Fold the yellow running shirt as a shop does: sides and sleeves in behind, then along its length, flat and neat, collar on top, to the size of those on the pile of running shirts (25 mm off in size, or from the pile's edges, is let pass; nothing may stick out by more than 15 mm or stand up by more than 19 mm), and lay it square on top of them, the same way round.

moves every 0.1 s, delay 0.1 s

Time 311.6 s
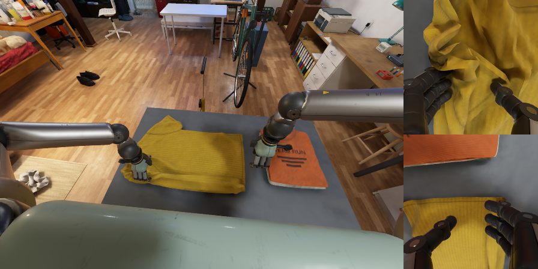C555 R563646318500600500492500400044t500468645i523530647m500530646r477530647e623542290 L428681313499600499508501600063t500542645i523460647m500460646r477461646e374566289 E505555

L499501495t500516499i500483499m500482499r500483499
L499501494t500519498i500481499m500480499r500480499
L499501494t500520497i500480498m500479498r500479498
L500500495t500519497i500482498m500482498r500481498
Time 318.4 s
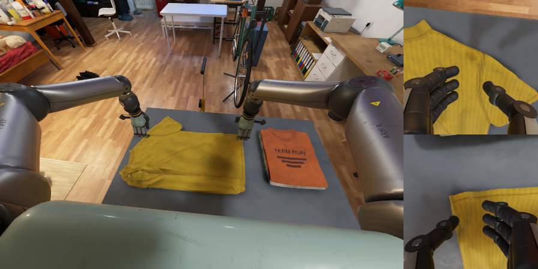C555 R558667367500600499492499400036t500473645i523526646m500526647r477526647e589557311 L417667369500600499508501600036t500528645i523473646m500474646r477473646e394560309 E505555

R500501505 L500500505501500500500
hold
R501499498
hold
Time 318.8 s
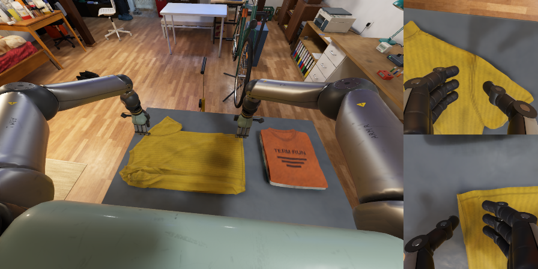C555 R558668370500600500492500400036t500473645i523526646m500526647r477526647e588558312 L417668372500600500508500600037t500528645i523473647m500474646r477473646e395561310 E505555

R501500499t500498500i500502500m500502500r500502500 L501500499t500502500i500498500m500498500r500498500
R501503499t500496500i500504500m500504500r500504500 L500503499t500503500i500497500m500496500r500497500
R500507497 L500507499
R500512496 L499511499
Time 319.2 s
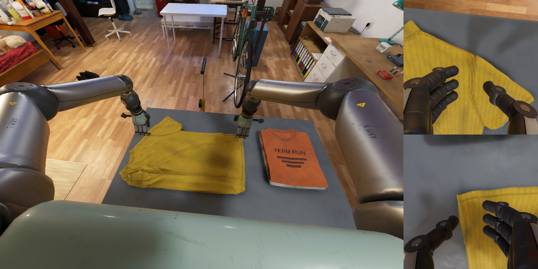C555 R558669370500600500492500400039t500471645i523528646m500528647r477527647e587558312 L417669372500600500508500600039t500529645i523472647m500472646r477472646e395561310 E505555

R501515496m500501500 L498514498
R501516496 L498515498t500501500
R500516496 L498516498
R500516495 L499516499
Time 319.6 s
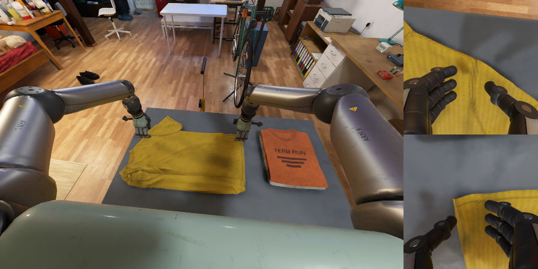C555 R558675369500600500492500400044t500469645i523530646m500530647r477530647e586562312 L416675371500600500508500600043t500531645i523470647m500470646r477470646e397565311 E505555

R500515496 L499516498
R501513496 L499512498
R501509497 L499508499
L500503499
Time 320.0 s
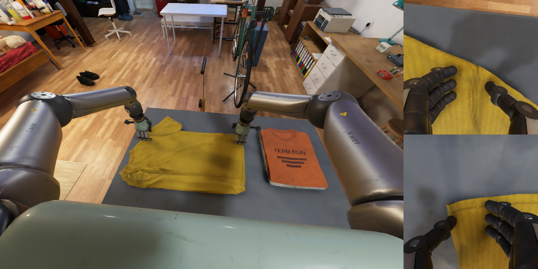C555 R558682368500600500492500400043t500469645i523530646m500530647r477530647e585567311 L415682371500600500508500600043t500531645i523470647m500470646r477470646e399569311 E505555

R501505498
R501505498
hold
Rt500501500i500499500m500499500r500499500 L500500499t500498500i500501500m500501500r500501500
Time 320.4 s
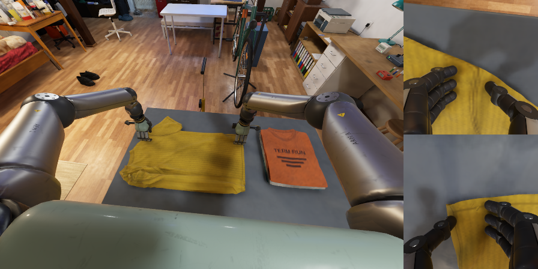C555 R558682368500600499492499400043t500469645i523530646m500530646r477529646e585567312 L415683372500600500508500600043t500531645i523470646m500470646r477470646e400569312 E505555

Rt500505500i500496500m500495500r500495500 Lt500495500i500505500m500504500r500505500
hold
Lt500495500i500505500m500504500
Rt500505500i500496500m500496500r500496500 L501500500t500495500i500505500m500504500r500504500
Rm500496500r500496500 Lt500495500i500505500m500504500r500504500
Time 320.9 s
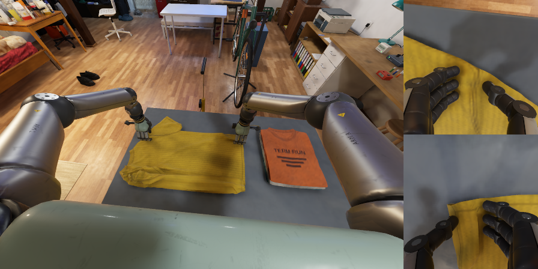C555 R558682368500600500492500400036t500472645i523527646m500526646r477526646e585567312 L415683372500600500508500600035t500527645i523475646m500474646r477475646e400570312 E505555

Rt500504500r500496500 Lt500495500m500504500r500504500
Rt500504501i500497501m500496501r500496501 Lt500495500i500504500m500504500r500504500
Rt500504501i500497501m500496501r500496501 Lt500495500i500504500m500504500r500504500
Rt500504500i500497500r500496500 Lt500495500i500504500r500504500
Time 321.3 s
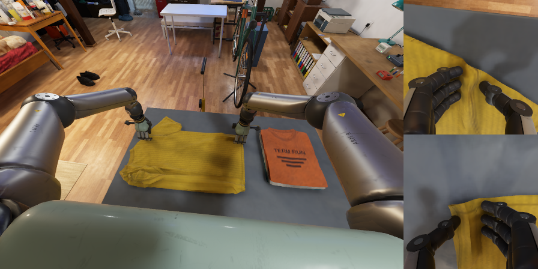C555 R558682368500600500492500400030t500475645i523524646m500523646r477523646e585567312 L415683372500600500508500600026t500522645i523479646m500478646r477478646e400570312 E505555

Rt500506500i500495500m500495500r500495500 Lt500495500i500504500m500504500r500504500
Rt500506500m500495500r500495500 Lt500495500i500504500r500504500
Ri500496500m500495500r500495500 Lt500495500i500504500m500504500r500504500
Rt500505500i500496500m500495500r500495500 Lt500495500i500504500r500504500
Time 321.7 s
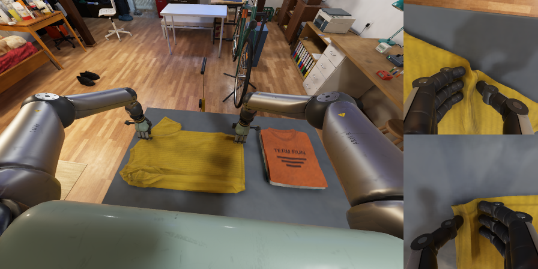C555 R558682368500600500492500400021t500480645i523520646m500519647r477519647e585567312 L415683372500600500508500600017t500517645i523483646m500482646r477482646e400570312 E505555

Rt500505500i500496500m500495500r500495500 Lt500495500i500504501m500504501r500504501
Rt500505500m500495500r500495500 Lt500495500i500504501r500504501
Rt500505500i500496501m500495500r500495500 Lt500495500i500505500m500504500r500505500
Rt500505500m500495500r500495500 Lt500495500i500506500m500505500r500506500
